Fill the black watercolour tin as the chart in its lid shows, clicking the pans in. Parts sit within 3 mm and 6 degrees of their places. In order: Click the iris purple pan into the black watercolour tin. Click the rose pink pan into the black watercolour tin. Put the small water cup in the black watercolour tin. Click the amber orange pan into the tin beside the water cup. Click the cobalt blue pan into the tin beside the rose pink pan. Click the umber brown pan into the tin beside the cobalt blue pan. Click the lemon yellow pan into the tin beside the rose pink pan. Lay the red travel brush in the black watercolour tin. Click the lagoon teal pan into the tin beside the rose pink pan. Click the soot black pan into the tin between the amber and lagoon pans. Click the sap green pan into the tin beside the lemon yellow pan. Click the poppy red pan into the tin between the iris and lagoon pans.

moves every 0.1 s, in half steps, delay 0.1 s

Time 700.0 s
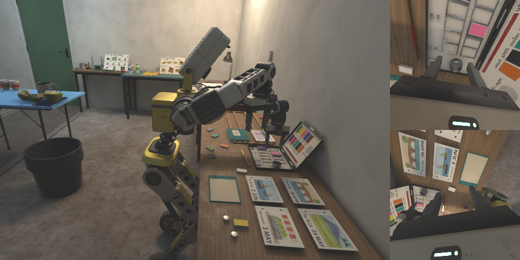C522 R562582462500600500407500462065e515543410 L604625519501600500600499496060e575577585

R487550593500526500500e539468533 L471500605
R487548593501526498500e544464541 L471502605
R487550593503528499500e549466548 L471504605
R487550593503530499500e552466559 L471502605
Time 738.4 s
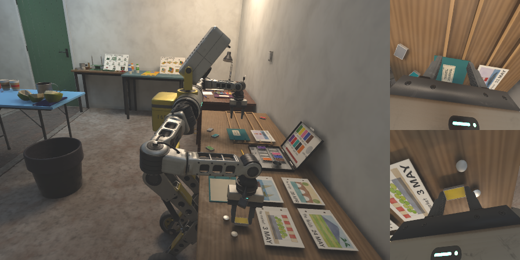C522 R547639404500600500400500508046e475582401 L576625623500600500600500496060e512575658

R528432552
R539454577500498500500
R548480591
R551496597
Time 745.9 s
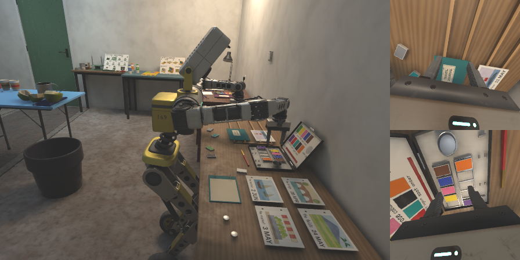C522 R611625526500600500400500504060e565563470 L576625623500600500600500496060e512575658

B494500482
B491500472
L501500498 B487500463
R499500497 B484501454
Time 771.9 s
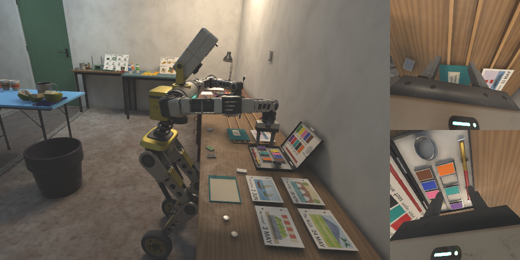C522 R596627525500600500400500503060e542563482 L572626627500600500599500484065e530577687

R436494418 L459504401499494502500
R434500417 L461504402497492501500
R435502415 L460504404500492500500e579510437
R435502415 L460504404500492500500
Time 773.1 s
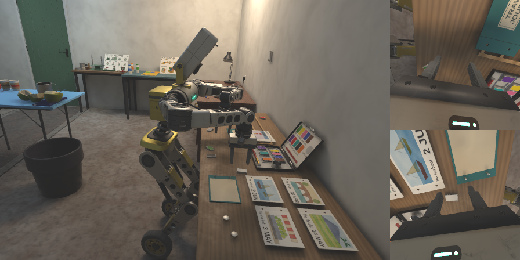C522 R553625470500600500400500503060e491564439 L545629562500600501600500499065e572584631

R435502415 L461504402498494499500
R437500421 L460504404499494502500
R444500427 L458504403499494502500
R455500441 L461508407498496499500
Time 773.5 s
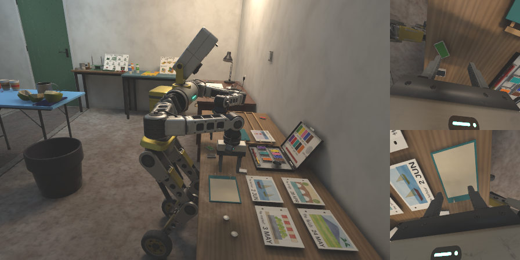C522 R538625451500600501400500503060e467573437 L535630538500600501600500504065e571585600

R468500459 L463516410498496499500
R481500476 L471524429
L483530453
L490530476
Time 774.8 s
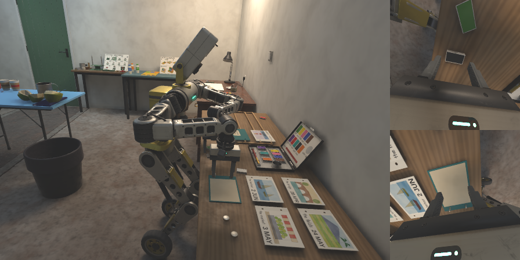C522 R533625445500600500400500503060e462575437 L528641522500600500600500506065e564590584

L501522503
L500514500
L500508500
hold
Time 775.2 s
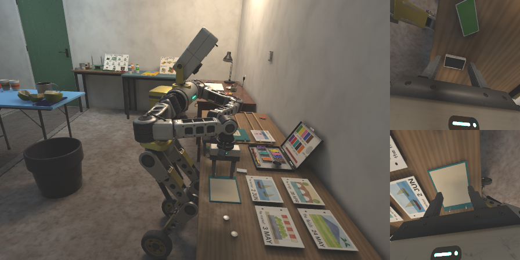C522 R533625445500600500400500503060e462575437 L528645522500600500600500506065e564591585

hold
L500500500500500500465
hold
hold
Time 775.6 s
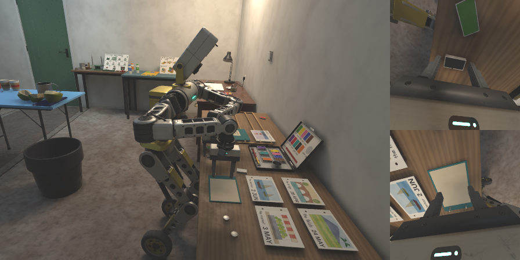C522 R533625445500600500400500503060e462575437 L528645522500600500600500506048e564591585

hold
L500496500500500500490
L500478500500500500490
L504458500500500500490
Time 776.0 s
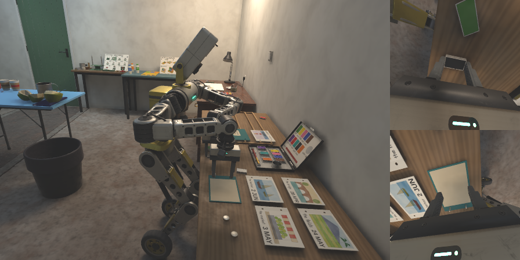C522 R533625445500600500400500503060e462575437 L528644522500600500600500506046e564591585

L525444500
L552440502500502500500
L577456502
L593478502500504500500
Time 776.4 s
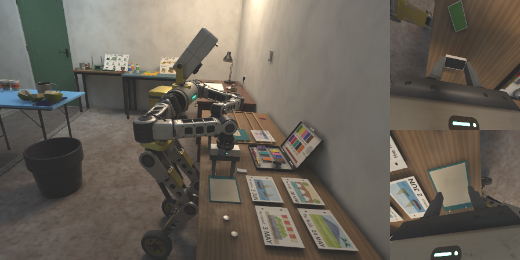C522 R533625445500600500400500503060e462575437 L536632522500600500600500505046e567585588

L599492503
L599498503501504498500e512486527
L599500503501504498500e509486521
L599500503500504500500e506490517
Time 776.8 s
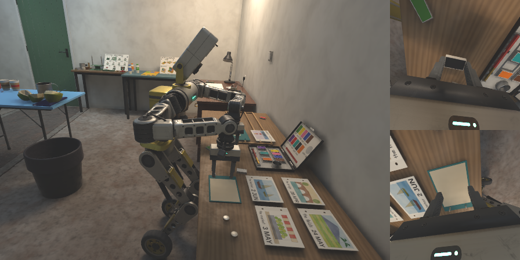C522 R533625445500600500400500503060e462575437 L555631523500600500600500503046e569583593

L600500501498504499500
L600500501499504497500
L599502503501504498500
L598502502500504500500
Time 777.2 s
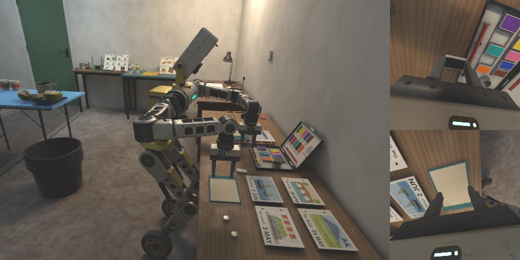C522 R533625445500600500400500503060e462575437 L580631523500600500600500499046e569581594

L593510502498504499500
L581518502499504497500
L556528502
L532532500
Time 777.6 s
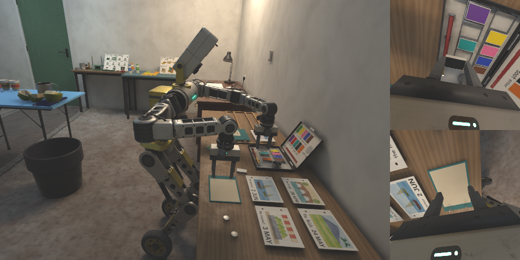C522 R533625445500600500400500503060e462575437 L599634524500600500600500497046e567581589

L513526498
L503518499
L500510500
L500506500
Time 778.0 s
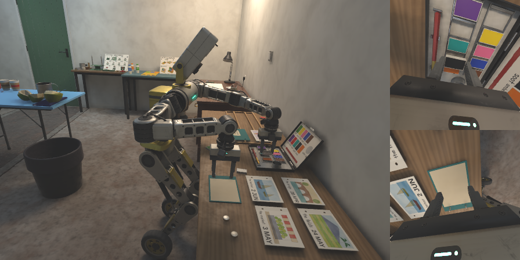C522 R533625445500600500400500503060e462575437 L602639524500600500600500497046e566583587

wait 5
L498500499
hold
hold
hold
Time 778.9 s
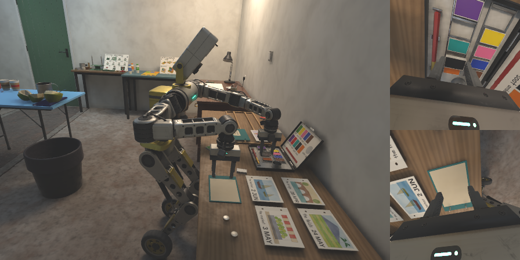C522 R533625445500600500400500503060e462575437 L601639524500600500600500497046e566583587

L497510501
L497520501500502500500
L499520502
L500516500
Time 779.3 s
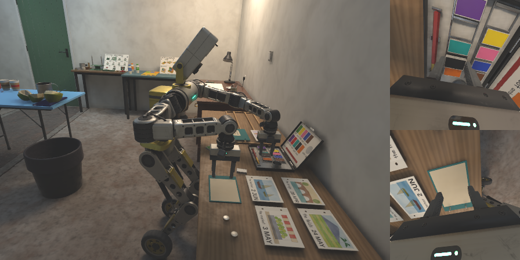C522 R533625445500600500400500503060e462575437 L601642524500600500600500496046e566585588

L500516500
L500518500
L500522500
L500530500
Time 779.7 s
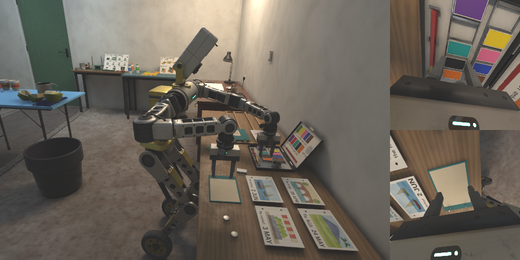C522 R533625445500600500400500503060e462575437 L601644524501600500600499496046e566586587

L500534500
hold
L498522499
L498512499
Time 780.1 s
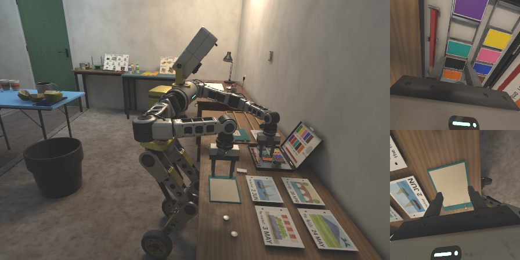C522 R533625445500600500400500503060e462575437 L601644524501600500600499496046e566586587

L498504499e502494501
L498498499
L498496499
hold
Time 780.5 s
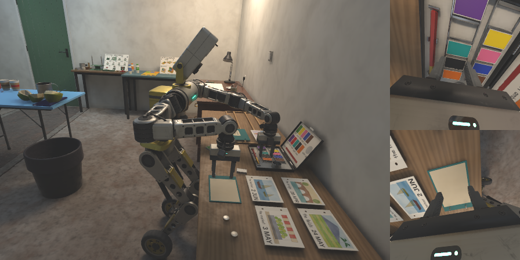C522 R533626445500600500400500503060e462575437 L601644524500600500600500496046e566585587

hold
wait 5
L498496499500500500510
L498496499500500500507
hold
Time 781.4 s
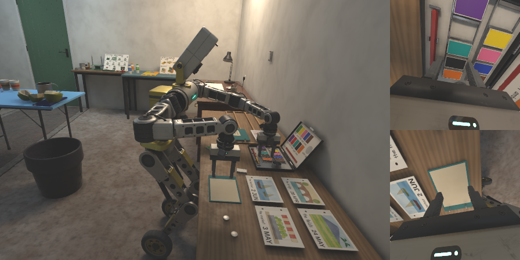C522 R533625445500600500400500503060e462575437 L601644524500600500600500496054e566585587

R500500500 L502500501
hold
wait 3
L500488500
L497468501
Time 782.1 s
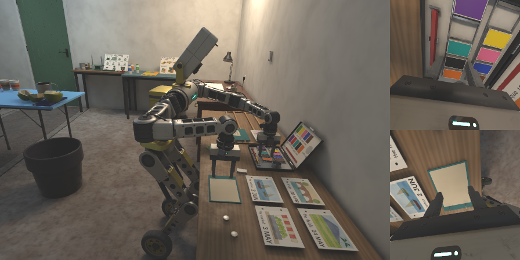C522 R533625445500600500400500503060e462575437 L601643524500600500600500496053e566584587

L481454505500506500512
L452450512500516500500
L427460519500526500500
L413478524502530501500e518492554
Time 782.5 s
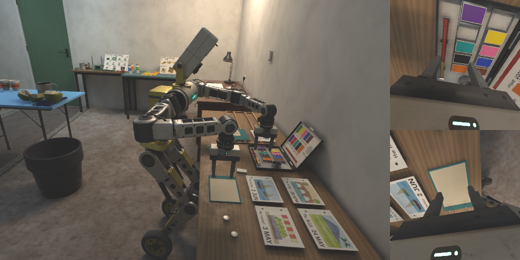C522 R533625445500600500400500503060e462575437 L592633526501600500599499485065e570581596

L406494525502534501500
L401500525501536503500
L401502525501538503500
L401502525500538500500
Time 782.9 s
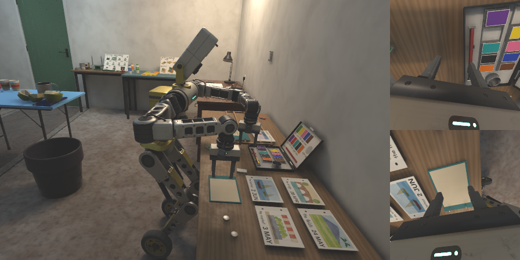C522 R533625445500600500400500503060e462575437 L571632532501600500591499459065e572582604

L401502525500538500500
L401502525501538503500
L403502526501538503500
L404502524502536501500e499500493
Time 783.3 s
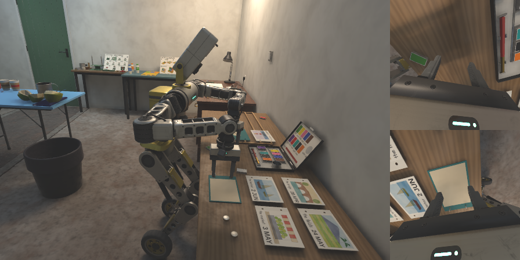C522 R533625445500600500400500503060e462575437 L552632537501600499578499438065e572583606

L407506523502530501500e496498482
L410510521502526501500
L427518519501520503500
L452526512499510502500
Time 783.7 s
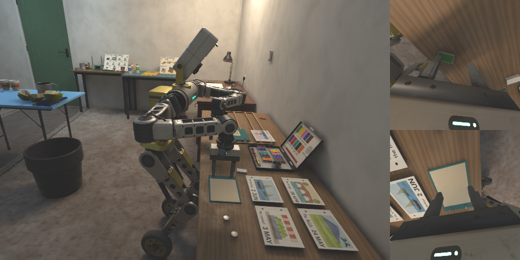C522 R533625445500600500400500503060e462575437 L532633542501600500562500422065e572584602

L475526507500504500500
L492518502
L498512499
L500508500
